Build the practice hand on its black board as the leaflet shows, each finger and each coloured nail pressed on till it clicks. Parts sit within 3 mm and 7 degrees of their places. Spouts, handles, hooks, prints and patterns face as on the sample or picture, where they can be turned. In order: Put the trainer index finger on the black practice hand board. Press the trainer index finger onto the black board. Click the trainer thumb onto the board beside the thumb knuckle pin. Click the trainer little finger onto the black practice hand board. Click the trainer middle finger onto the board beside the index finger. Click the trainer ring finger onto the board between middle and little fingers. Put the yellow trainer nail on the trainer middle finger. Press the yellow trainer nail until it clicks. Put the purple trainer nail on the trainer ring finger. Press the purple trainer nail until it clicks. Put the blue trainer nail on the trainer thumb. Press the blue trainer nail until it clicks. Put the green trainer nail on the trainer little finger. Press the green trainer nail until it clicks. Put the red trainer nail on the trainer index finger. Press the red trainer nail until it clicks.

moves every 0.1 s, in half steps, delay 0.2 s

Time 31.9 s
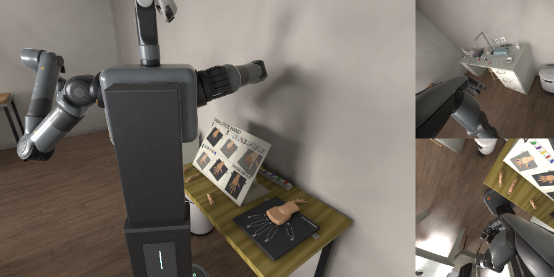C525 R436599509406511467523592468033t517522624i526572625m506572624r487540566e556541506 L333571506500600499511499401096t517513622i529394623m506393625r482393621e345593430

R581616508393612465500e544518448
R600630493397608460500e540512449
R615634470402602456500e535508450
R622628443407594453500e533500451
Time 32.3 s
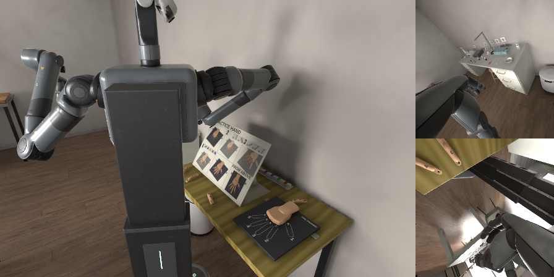C525 R451622514413535535478536409033t517522624i526572625m506572624r487540566e566545495 L333571506500600499511499401096t517513622i529394623m506393625r482393621e345593430

R622616422415586455500e527494458
R616598406423576455500e521496462
R604576399430564459500
R588556402441554465500
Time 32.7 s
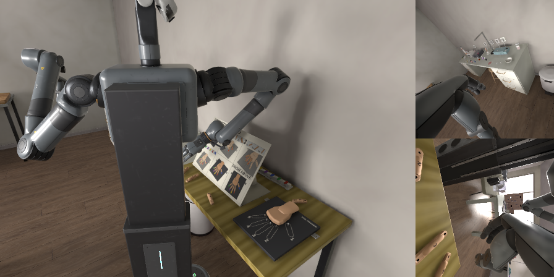C525 R480651501462584538424496435033t517522624i526572625m506572624r487540566e572545485 L333571506500600499511499401096t517513622i529394623m506393625r482393621e345594430

R570538414452542470500
R551524431465530478500
R532514455477518485500
R514506479488508492500
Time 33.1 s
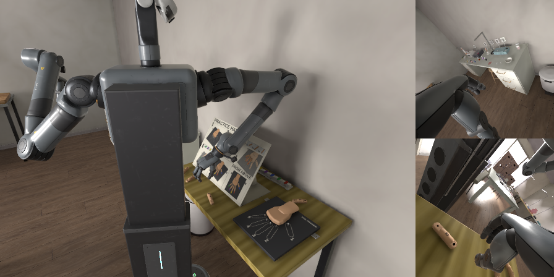C525 R499663479495600507405497470033t517522624i526572625m506572624r487540566e575544479 L333571506500600499511499401096t517513622i529394623m506393625r482393621e345594430

R503500497497502497500
hold
R498500499
hold
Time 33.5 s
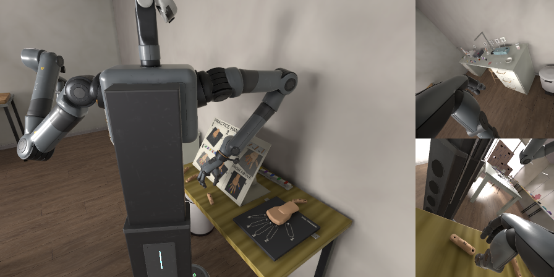C525 R502664475500600500403500476033t517522624i526572625m506572624r487540566e575543479 L333571506500600499511499401096t517513622i529394623m506393625r482393621e345594430

R499502496t500499500i500501500
R501502490
R500508477
R500518463
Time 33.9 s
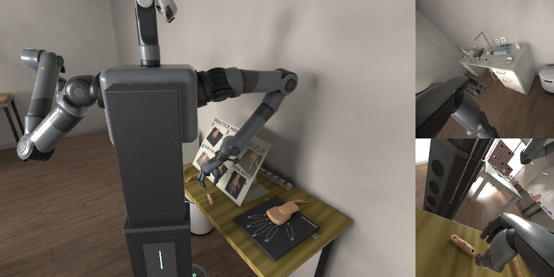C525 R502665474500600500403500476034t517522624i526572625m506572624r487540566e575544478 L333571506500600499511499401096t517513622i529394623m506393625r482393621e345594430

R501528461
R500536471
R499536483
R500528494
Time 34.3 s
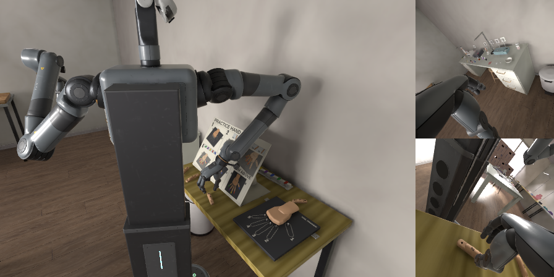C525 R502669467500600500403500476034t517522624i526572625m506572624r487540566e577551472 L333571506500600499511499401096t517513622i529394623m506393625r482393621e345594430

R500516500
hold
hold
hold
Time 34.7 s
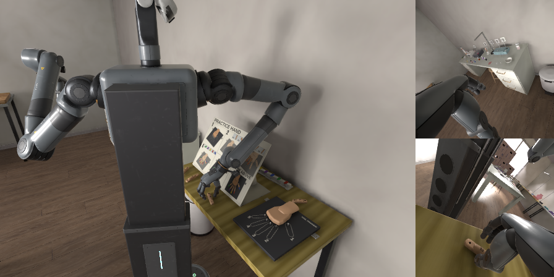C525 R502674466500600500403500476034t517522624i526572625m506572624r487540566e577555471 L333571506500600499511499401096t517513622i529394623m506393625r482393621e345594430

R500502500
R500506500
R500508500
R500508500
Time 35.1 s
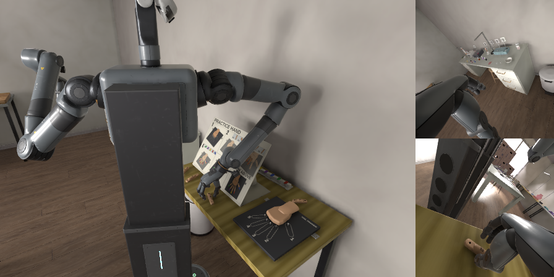C525 R502675466500600500403500476034t517522624i526572625m506572624r487540566e576556471 L333571506500600499511499401096t517513622i529394623m506393625r482393621e345594430

R500508500
R500510500
R500510500
R500500500
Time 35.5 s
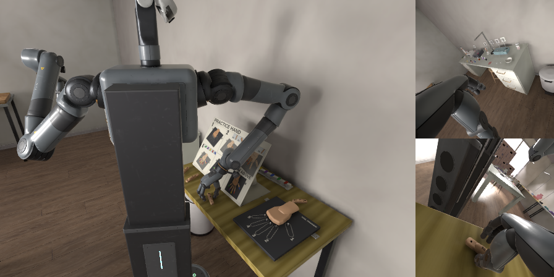C525 R502677466500600500403500476034t517522624i526572625m506572624r487540566e576557471 L333571506500600499511499401096t517513622i529394623m506393625r482393621e345594430

hold
hold
hold
hold
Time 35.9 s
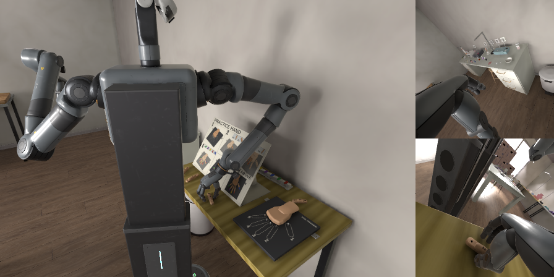C525 R502677466500600500403500476035t517521623i526572625m506572624r487540566e576557471 L333571506500600499511499401096t517513622i529394623m506393625r482393621e345594430

hold
R502500501
Rt499500500
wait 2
Rt500505500i500495500m500496500
hold
Ri500495500m500496500
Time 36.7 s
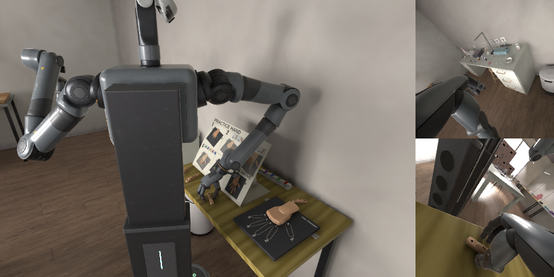C525 R502677466500600500403500476035t516521623i526572625m506572624r487540566e576557471 L333571506500600499511499401096t517513622i529394623m506393625r482393621e345594430

Rt500504500i500495500m500496500
Rt500504500i500495500m500496500
Rt500504500i500495500m500496500
Rt500504500i500495500m500496500
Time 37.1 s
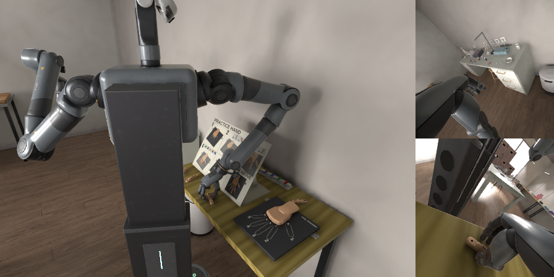C525 R502677466500600500403500476024t517526624i525566625m506567624r487540566e576557471 L333571506500600499511499401096t517513622i529394623m506393625r482393621e345594430

Rt500504500i500495500m500496500
Rt500505500i500495500m500496500
Rt500501500i500499500m500496500
R500500500t500502499i500498499m500501500
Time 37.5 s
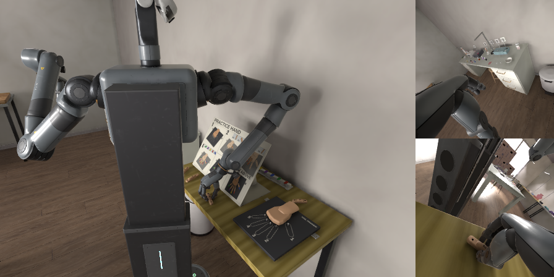C525 R502677466500600500403500476015t517530624i525561625m506562624r487540566e576557471 L333571506500600499511499401096t517513622i529394623m506393625r482393621e345594430

Rt501514496i499493498m500495498r500500499
Rt503526491i499487495m500490495r500500497
Rt504533486i499483493m500485493
R500496500r500500497
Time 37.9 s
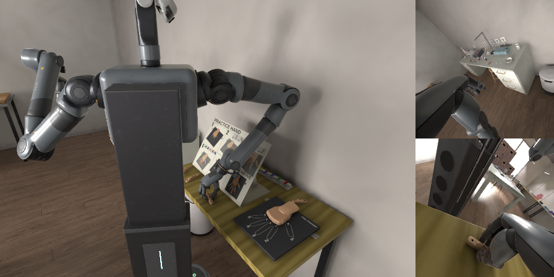C525 R502677466500600500403500476013t516531623i525560625m506561624r487540566e576557471 L333571506500600499511499401096t517513622i529394623m506393625r482393621e345594430

R500486500i499483493m500485493r500500497
R502476501
R506468502500502500500t506530487r500500497
R516462502499506502500
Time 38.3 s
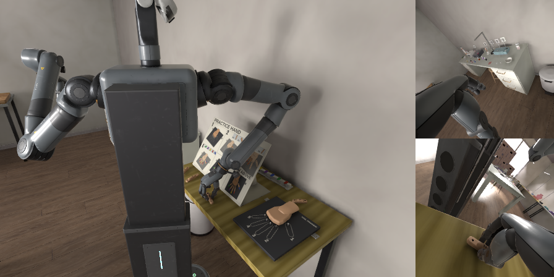C525 R502675466500600500403500476011t515533623i525559625m506561624r487540562e577554471 L333571506500600499511499401096t517513622i529394623m506393625r482393621e345594430

R527454501499512502500r500500497
R542446491499518504500
R555444474496522505500
R564446458496524505500r500501499
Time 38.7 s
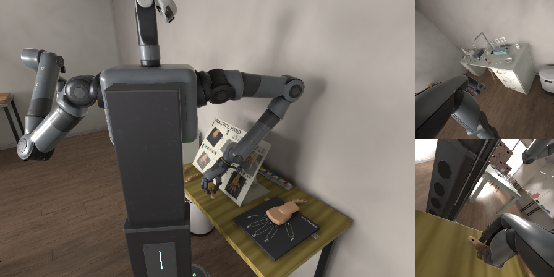C525 R507665466499600500402499482011t516533623i525559625m506560624r487540559e579542465 L333571506500600499511499401096t517513622i529394623m506393625r482393621e345594430

R568452444496526505500
R572460435496526505500
R573470433496528505500r500501499
R572478429495528503500
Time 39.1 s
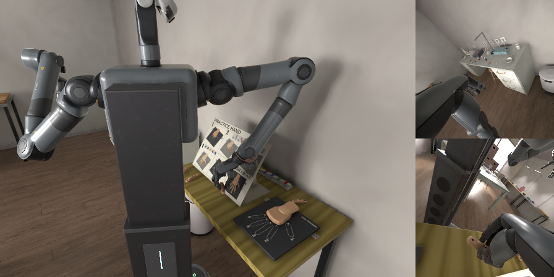C525 R521654456495600498400495501011t516533623i525559625m506560624r487541558e578523454 L333571506500600499511499401096t517513622i529394623m506393625r482393621e345594430

R575486428496528501500
R575494426498528499500
R575500426499528498500
R573510427497528495500
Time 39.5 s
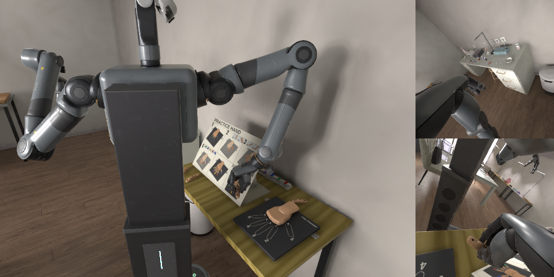C525 R537650441492600497403493522011t516533623i525559625m506560624r487542557e576517451 L333571506500600499511499401096t517513622i529394623m506393625r482393621e345594430

R574520430498530493500
R571530433500530492500
R566540438502530492500
R552548448502528492500e514574487
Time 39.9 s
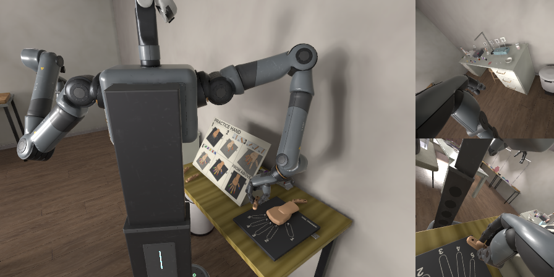C525 R553653425495600498410496543011t516533623i525559625m506560624r487542557e579526451 L333571506500600499511499401096t517513622i529394623m506393625r482393621e345594430

R538548461500524494500e509566484
R523540471499518496500e505556491
R510528486501510496500
R504516495
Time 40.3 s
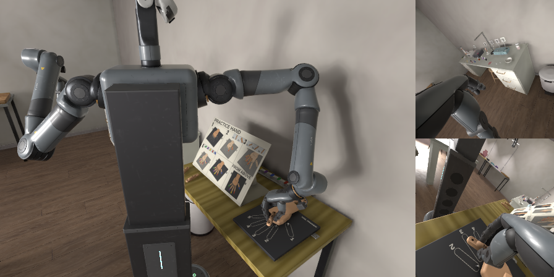C525 R564662415498600500420499560011t516533623i525559625m506560624r487542557e581541449 L333571506500600499511499401096t517513622i529394623m506393625r482393621e345593430

R501506498
hold
hold
hold
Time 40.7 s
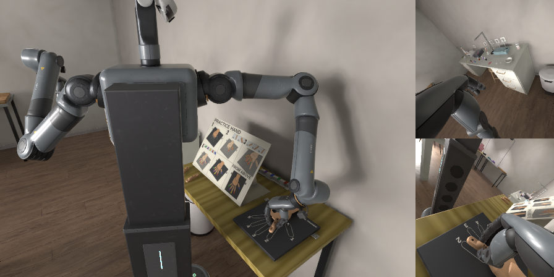C525 R565665413500600500422500562011t516533623i525559625m506560624r487542557e581544448 L333571506500600499511499401096t517513622i529394623m506393625r482393621e345593430

R498502499500502500500
R498506501
R498510501
R498512499
R498510499
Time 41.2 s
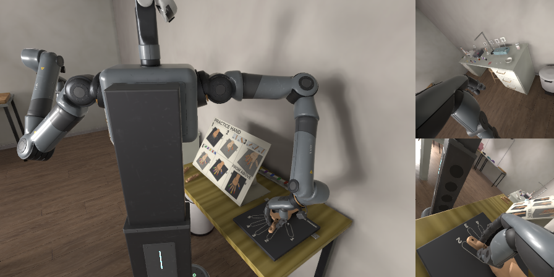C525 R564666414500600500422500563011t516533623i525559625m506560624r487542557e581545448 L333571506500600499511499401096t517513622i529394623m506393625r482393621e345593430

R500510500
R500510500
R498510499
R500508500
